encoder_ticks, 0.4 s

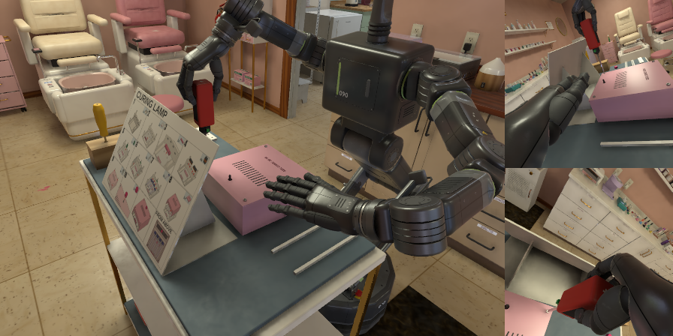R joints 122 15 -97 73 79 -86 68, 604 -57 298, 1 -4 -100, 98 -21 2, 36, tips 14 22 124, 20 72 126, 4 73 126, -13 64 121, -28 67 109. L joints 79 47 -60 49 134 -88 -62, 566 294 148, -14 -51 -85, -38 82 -42, 30, tips 55 -104 74, 27 -144 97, 4 -154 102, -18 -145 98, -40 -122 85. Torso joints 240. Base. Camera 975 626 577, -52 -67 -53, -80 60 2
3440,2219,950,2883,2943,1065,2826,36,14,22,124,20,72,126,4,73,126,-13,64,121,-28,67,109,2947,2586,1368,2610,3574,1049,1342,30,55,-104,74,27,-144,97,4,-154,102,-18,-145,98,-40,-122,85,240,0,0,2048

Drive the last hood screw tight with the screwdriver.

3434,2222,945,2891,2938,1071,2833,21,14,62,108,20,48,118,4,59,121,-11,58,119,-28,68,109,2947,2585,1367,2608,3574,1049,1341,30,55,-103,74,27,-143,97,4,-154,102,-18,-145,97,-40,-122,85,240,0,0,2048
